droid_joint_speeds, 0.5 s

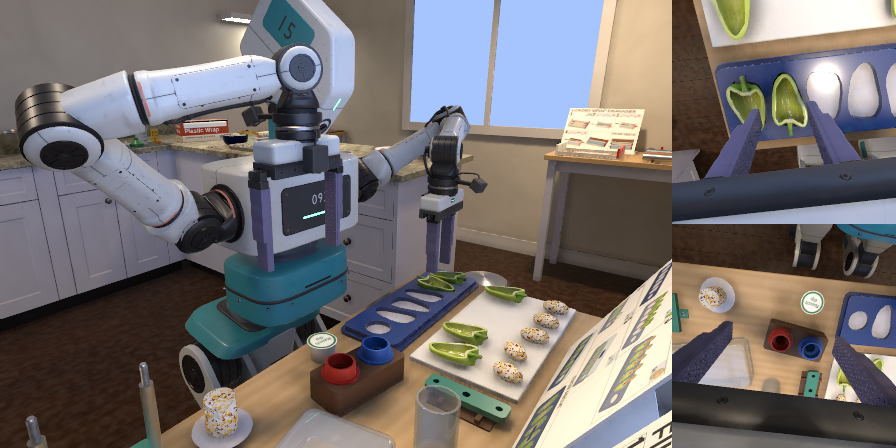R joints 152 48 -110 113 -43 100 -118, 309 -208 231, 0 0 -100, 0 100 0, 128. L joints 141 57 -122 133 -63 82 71, 308 224 76, 0 0 -100, 8 -100 0, 58. Torso joints 206. Base. Camera 777 -646 466, -64 71 -29, 74 67 -1

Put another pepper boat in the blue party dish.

[0.00, 0.00, 0.00, 0.01, 0.00, 0.00, 0.00, 0.00, -0.33, -0.22, -0.04, -0.94, -0.10, 0.05, -0.84, 0.54, 0.002, 0.000, 0.000, 0.000]
